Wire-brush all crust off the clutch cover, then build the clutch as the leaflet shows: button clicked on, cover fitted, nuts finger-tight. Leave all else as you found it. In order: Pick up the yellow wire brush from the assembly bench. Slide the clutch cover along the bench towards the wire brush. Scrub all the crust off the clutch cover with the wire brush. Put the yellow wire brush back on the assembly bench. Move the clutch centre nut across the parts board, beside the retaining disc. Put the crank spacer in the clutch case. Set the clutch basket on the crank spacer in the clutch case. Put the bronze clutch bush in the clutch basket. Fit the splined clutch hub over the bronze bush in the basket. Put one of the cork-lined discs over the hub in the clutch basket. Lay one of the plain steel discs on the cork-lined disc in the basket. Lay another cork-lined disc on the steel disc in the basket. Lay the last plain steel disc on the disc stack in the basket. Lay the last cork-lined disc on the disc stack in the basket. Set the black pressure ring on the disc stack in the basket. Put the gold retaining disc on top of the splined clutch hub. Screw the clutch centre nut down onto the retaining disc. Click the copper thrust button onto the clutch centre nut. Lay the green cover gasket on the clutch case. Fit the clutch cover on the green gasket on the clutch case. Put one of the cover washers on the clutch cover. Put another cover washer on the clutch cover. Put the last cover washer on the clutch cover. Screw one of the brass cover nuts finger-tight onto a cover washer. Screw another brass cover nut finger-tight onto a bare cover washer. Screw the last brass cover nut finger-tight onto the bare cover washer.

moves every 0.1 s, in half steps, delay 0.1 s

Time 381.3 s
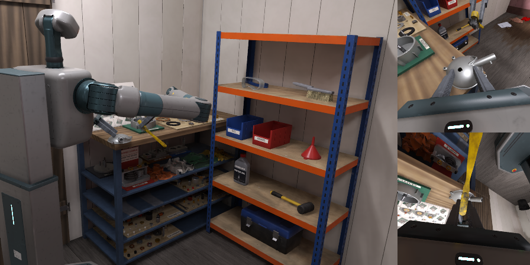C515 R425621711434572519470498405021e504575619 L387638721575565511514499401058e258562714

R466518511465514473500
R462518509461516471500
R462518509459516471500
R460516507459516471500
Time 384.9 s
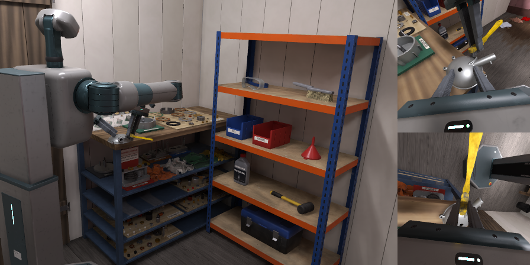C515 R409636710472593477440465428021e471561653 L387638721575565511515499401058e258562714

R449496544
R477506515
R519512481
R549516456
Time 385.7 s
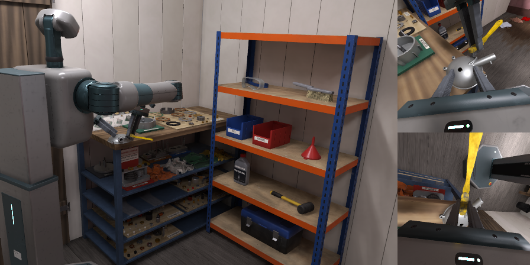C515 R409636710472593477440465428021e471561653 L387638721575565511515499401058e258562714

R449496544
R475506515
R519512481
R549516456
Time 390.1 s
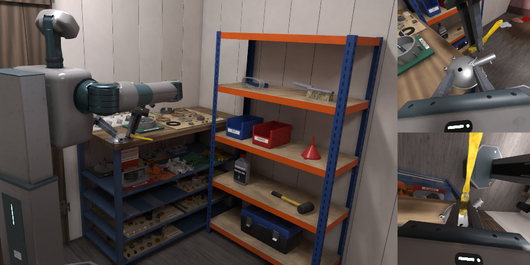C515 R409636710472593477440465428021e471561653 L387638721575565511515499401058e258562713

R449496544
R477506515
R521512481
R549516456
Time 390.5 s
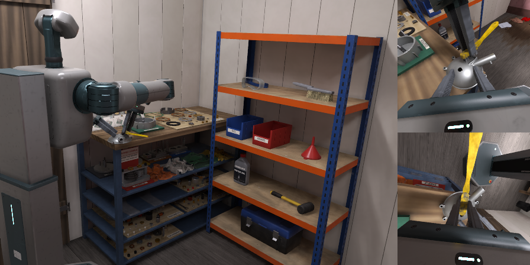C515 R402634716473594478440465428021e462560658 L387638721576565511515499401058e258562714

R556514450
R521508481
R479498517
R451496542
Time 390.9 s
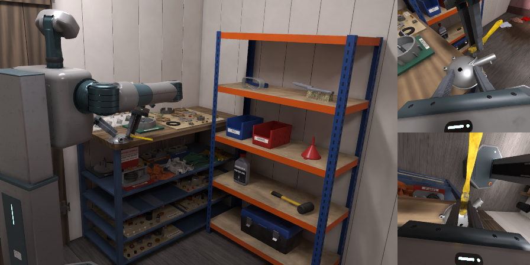C515 R409636710472593477440465428021e471561653 L387638721575565511515499401058e258562713

R449496544
R477506515
R519512481e527500485
R549516456e559498470
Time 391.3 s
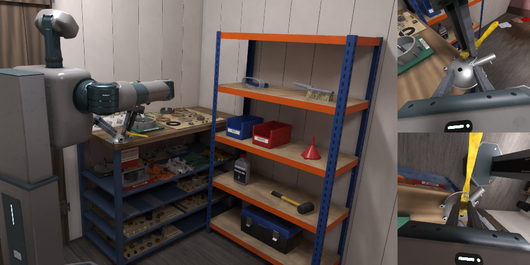C515 R402634716473594478440465428021e462561658 L387638721576565511515499401058e258562714

R556514450
R521508479
R479498515
R451496542
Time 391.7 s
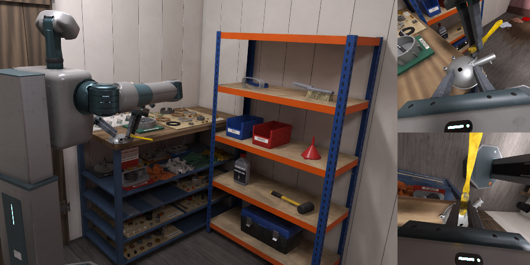C515 R409636710472593477440465428021e471560653 L387638721575565511515499401058e258562713

R449496544
R477506515
R521512481
R549516456
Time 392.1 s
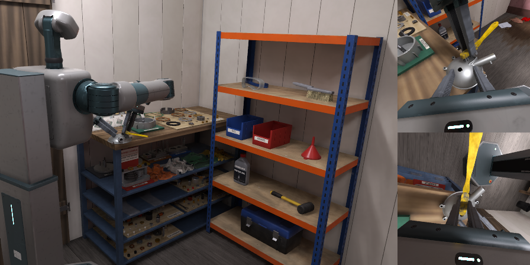C515 R402634716473594478440465428021e461560658 L387638721576565511515499401058e258562714

R556514450
R521508479
R484496513
R473488525
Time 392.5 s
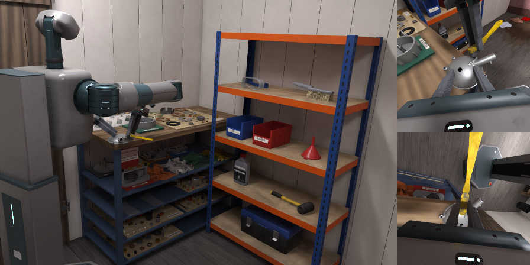C515 R409636710472593477440465428021e471560653 L387638721575565511515499401058e258562713

R489480520502500500500
R512472510508498506500
R528464505514494514500
R536466499523490523500
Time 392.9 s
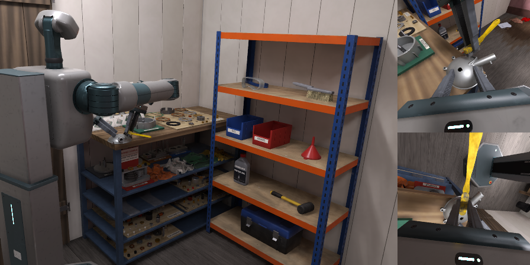C515 R407632714471593479442466426021e467559655 L387638721576565511515499401058e258562714

R538474495531486531500
R540480491537484533500
R538482491537484533500
R526486495527488521500
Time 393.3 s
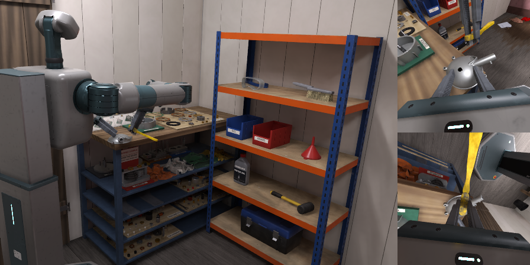C515 R414628713456589494455472415021e483562645 L387638721575565511515499401058e258562714

R512494496
hold
hold
hold
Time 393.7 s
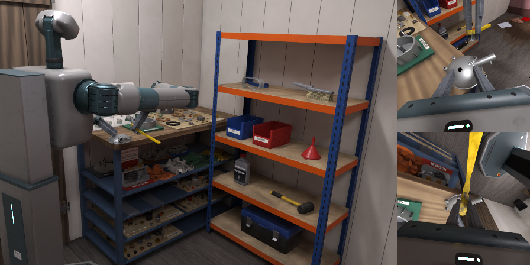C515 R416627713450587500460477411021e490565638 L387638721575565511515499401058e258562713

hold
hold
R504500500
R506502498500500502500
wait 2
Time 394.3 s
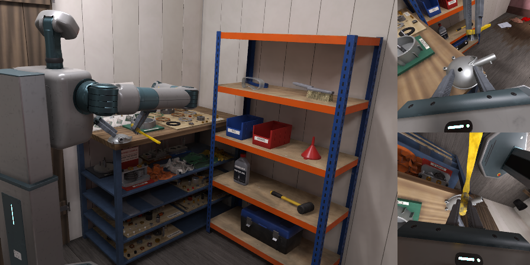C515 R416627713450586500460477412021e490566638 L387638721575565511515499401058e258562714

hold
R516492497516496511500
R530486495531490519500
R542482491541488525500
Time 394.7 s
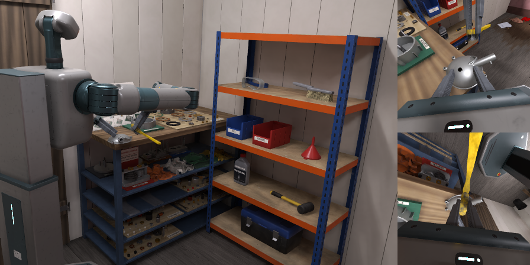C515 R417627713448585502461478411021e492567636 L387638721576565511515499401058e258562713

R540482491541488525500e555546418
R532486493533490521500
R522488495524492515500
R512494496514496508500
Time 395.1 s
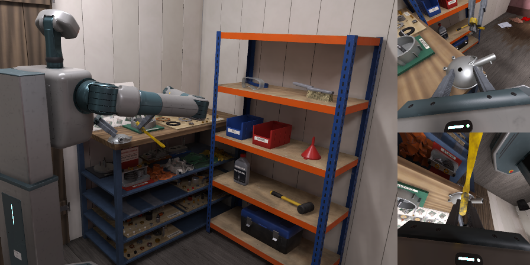C515 R424624711435574517470496405021e502574622 L387638721575565511515499401058e258562713

hold
hold
hold
R500500500
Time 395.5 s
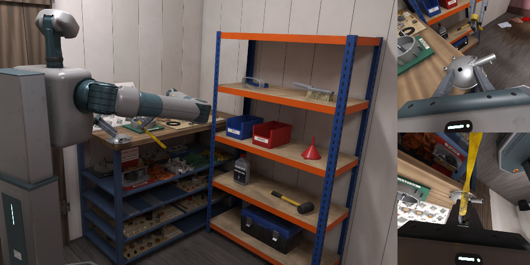C515 R425623711432571520471500404021e504577619 L387638721575565511515499401058e258562714

hold
R498500500
hold
R498500500
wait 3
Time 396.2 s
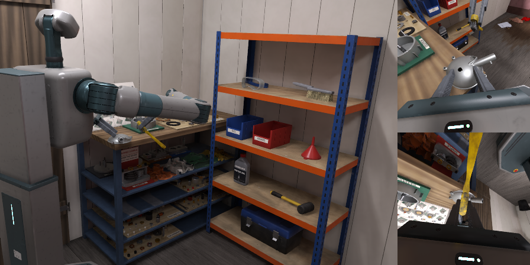C515 R425623711432571520471500404021e504577619 L387638721575565511515499401058e258562714

R494508496504506508500
R484520491509512516500
R474536485515518527500
R471542483519522533500
R469546479521524537500
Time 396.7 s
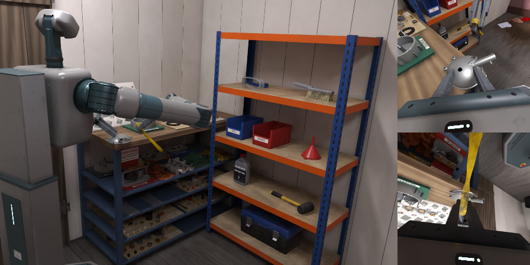C515 R422626710428564528466502406021e505583614 L387638721575565511515499401058e258562714

R469546479523526537500
R467546479523526537500
R464544485521524535500
R460538499515518527500
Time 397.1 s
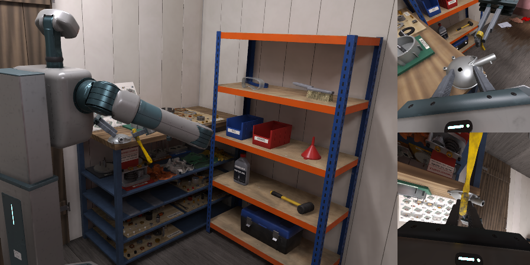C515 R416635707422542547451505413021e505602598 L387638721575565511515499401058e258562714

R456532515509510516500
R459520523
R469508521502502502500
R477478515
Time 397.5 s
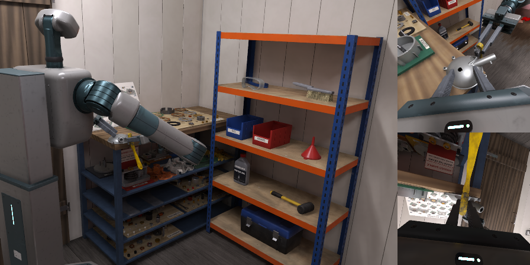C515 R409641708422528556443504418021e498615594 L387638721575565511515499401058e258562714

R478458513
R484480507
R496524502
R506566494
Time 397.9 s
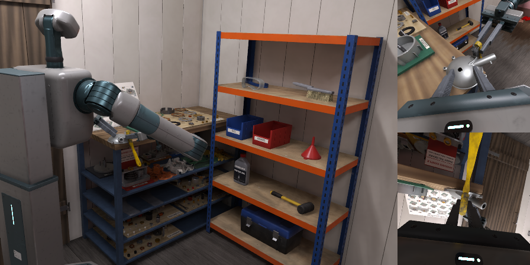C515 R407637709423529556442505418021e500611597 L387638721575565511515499401058e258561714

R510578494
R500540502
R482478507e509476520
R472438511e525448535
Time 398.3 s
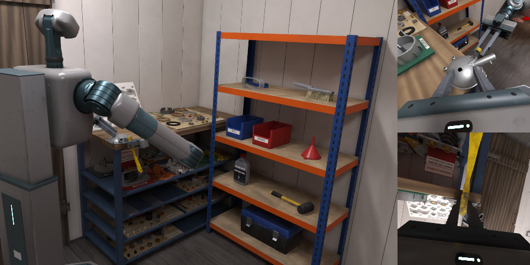C515 R409646708422527556443504418021e496620593 L387638721575565511515499401058e258561714

R470430513e521450537
R480474507e501488518
R494524502e482530493
R506564494e471556477
